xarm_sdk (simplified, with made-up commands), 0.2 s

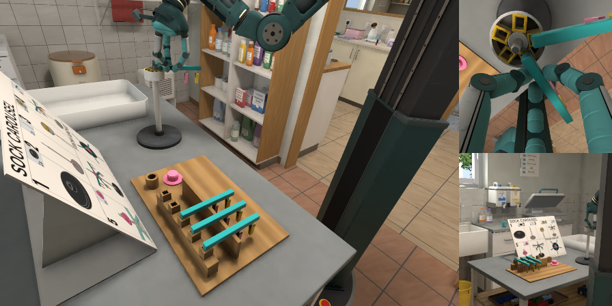R 574 -34 243, 6 -5 -100, -55 -84 1, 11, tips 0 -12 152, 16 9 154, -10 6 152. Base. Camera 378 701 449, -1 -83 -56, -99 -5 9
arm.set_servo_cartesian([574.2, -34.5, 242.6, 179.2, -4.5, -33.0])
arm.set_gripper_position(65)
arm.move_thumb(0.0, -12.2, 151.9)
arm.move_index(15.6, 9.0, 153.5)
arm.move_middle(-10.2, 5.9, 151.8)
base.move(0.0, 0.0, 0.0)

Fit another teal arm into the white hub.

arm.set_servo_cartesian([579.1, -44.1, 242.6, 179.6, -4.5, -20.5])
arm.set_gripper_position(0)
arm.move_thumb(0.0, -8.3, 150.0)
arm.move_index(4.1, 2.5, 148.0)
arm.move_middle(-2.8, 2.3, 148.1)
base.move(-0.2, 0.0, 0.0)
